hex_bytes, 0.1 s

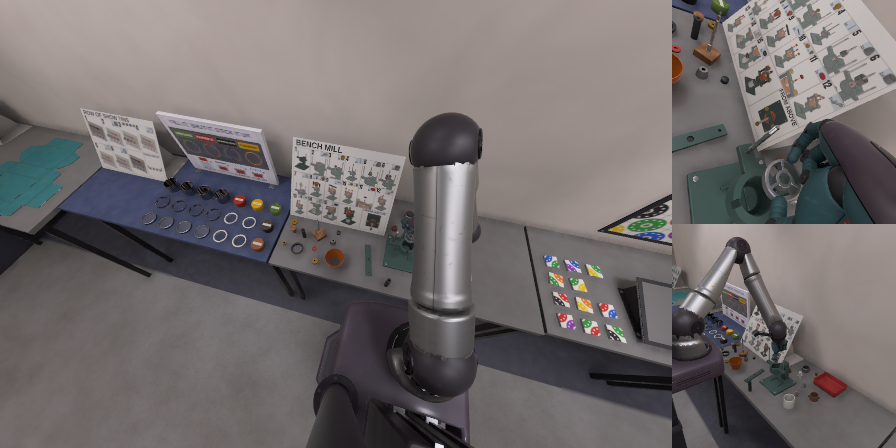R 277 736 390, 0 100 -1, -51 0 86, 24, tips 16 20 106, 16 74 108, 6 45 65, -10 41 58, -22 41 52. Base. Camera 1716, 0 85 52, 100 0 0

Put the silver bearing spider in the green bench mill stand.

7FF7FE86F7F980080CE88800800800800800800800800800800800800800800800800800800
